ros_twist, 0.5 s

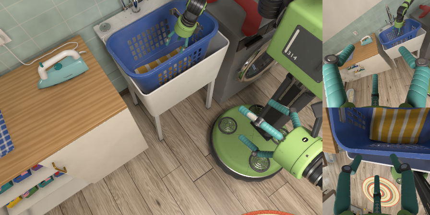R 314 -454 1017, 31 -20 -93, -82 -56 -15, 72. L 470 70 1389, 4 -95 -32, -100 -3 -3, 102. Camera 700 152 1863, -16 -40 -90, -83 55 -9

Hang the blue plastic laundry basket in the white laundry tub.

finished: true
